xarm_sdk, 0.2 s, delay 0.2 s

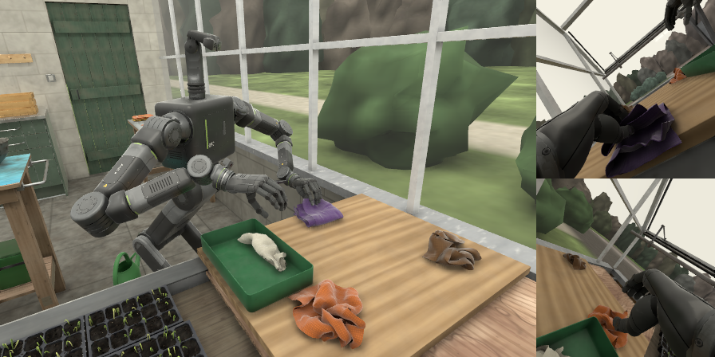R 450 -299 994, 57 8 -82, 82 9 57, 50, tips 15 14 124, 21 79 125, 4 79 126, -12 80 122, -27 81 109. L 426 121 820, 63 -45 -64, -52 37 -77, 0, tips 15 -39 125, 22 -52 126, 3 -50 126, -13 -47 122, -28 -49 110. Base. Camera 779 -998 1379, -41 84 -36, 90 43 -4
right.set_servo_cartesian([450.0, -298.6, 994.2, 145.2, -0.6, 96.8])
right.set_gripper_position(443)
right.move_thumb(14.9, 14.2, 124.3)
right.move_index(21.2, 79.2, 125.3)
right.move_middle(3.5, 79.3, 125.7)
right.move_ring(-12.2, 80.1, 122.0)
right.move_little(-27.2, 81.3, 109.1)
left.set_servo_cartesian([426.3, 121.4, 819.8, -129.8, -0.2, -125.3])
left.set_gripper_position(0)
left.move_thumb(15.3, -38.5, 125.4)
left.move_index(22.2, -52.0, 126.0)
left.move_middle(2.9, -50.0, 126.3)
left.move_ring(-12.6, -46.8, 122.0)
left.move_little(-28.0, -49.2, 109.6)
base.move(0.0, 0.0, 0.0)

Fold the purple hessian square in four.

right.set_servo_cartesian([449.8, -298.3, 994.3, 145.3, -0.6, 96.8])
right.set_gripper_position(444)
right.move_thumb(15.0, 13.9, 124.2)
right.move_index(21.2, 79.2, 125.2)
right.move_middle(3.6, 79.3, 125.6)
right.move_ring(-12.2, 80.3, 122.0)
right.move_little(-27.1, 81.5, 109.0)
left.set_servo_cartesian([410.5, 132.1, 821.2, -124.8, -0.1, -125.3])
left.move_thumb(15.9, -54.0, 120.0)
left.move_index(20.6, -42.3, 122.3)
left.move_middle(3.9, -44.3, 123.4)
left.move_ring(-12.6, -47.6, 121.9)
left.move_little(-27.9, -49.2, 109.6)
base.move(0.0, 0.2, 0.0)
